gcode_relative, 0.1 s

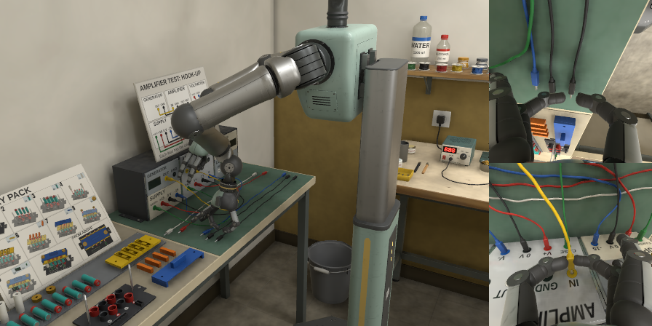R 611 36 121, 23 13 -96, -2 99 12, 5, tips 0 -12 128, 23 77 145, 0 11 131, -23 78 145. L 356 264 31, 9 24 -97, -100 4 -8, 14, tips 0 17 129, 23 -98 133, 0 -15 130, -23 -103 129. Base. Camera -407 1434 815, 46 -81 -36, -88 -48 -3

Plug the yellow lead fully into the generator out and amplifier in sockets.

T1 G91 G1 X3.0 Y0.2 Z-1.4 A0.0 B0.0 C0.0 S0.0
T2 G91 G1 X0.0 Y0.0 Z0.0 A0.0 B0.0 C0.0 S14.1
